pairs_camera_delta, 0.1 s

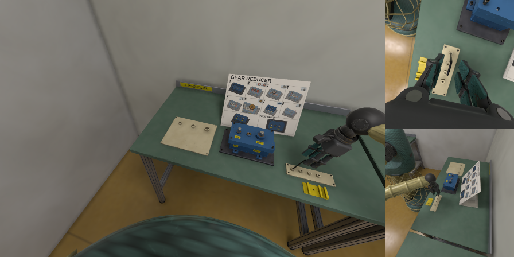R 499 127 658, -16 64 75, 32 -68 66, 36. Base. Camera 669, 0 -70 -72

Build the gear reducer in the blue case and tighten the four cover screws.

position x=-1 y=+12 z=+14 rotation rx=-0.4 ry=-0.4 rz=-0.8 | base forward=+0 left=+0 turn_left=+0.0
